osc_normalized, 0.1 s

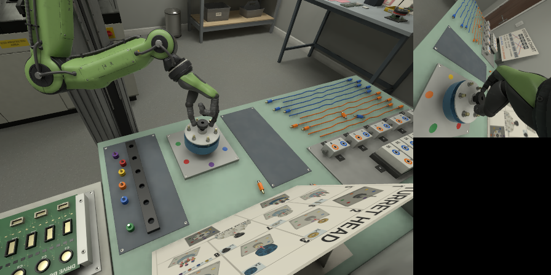R 413 -323 967, 7 -46 -88, 99 14 0, 20, tips 15 22 124, 15 71 125, 7 44 74, -10 40 66. Base. Camera 457 -740 1365, -5 67 -74, 99 13 5

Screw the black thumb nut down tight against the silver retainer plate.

[0.000, 0.000, 0.000, 0.000, 0.000, 0.000, 0.70, 0.000, 0.000, 0.000, 0.000, 0.000, 0.000, 0.000, 0.000, 0.000, 0.000, 0.000, 0.000, 0.000, 0.000, 0.000]
